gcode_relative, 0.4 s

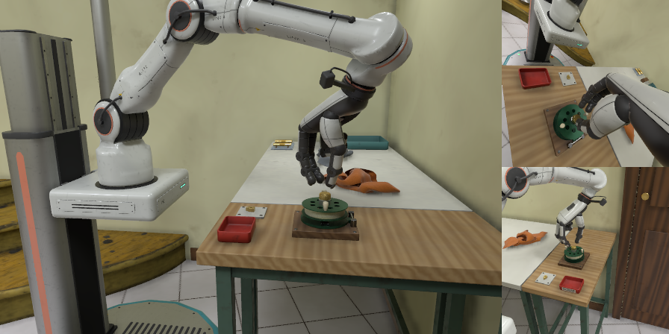R 605 -155 115, 5 -2 -100, -63 77 -5, 25, tips 22 44 176, 34 90 178, 9 91 177, -14 57 93, -30 56 84. Base. Camera 564 -911 310, -15 96 -22, 99 15 -2

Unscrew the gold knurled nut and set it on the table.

G91 G1 X3.3 Y-3.4 Z-17.9 A1.0 B3.2 C-4.2 S28.5
M100 (thumb) 0.1 -2.2 1.3
M100 (index) 0.0 1.4 0.5
M100 (middle) 0.0 0.4 0.9
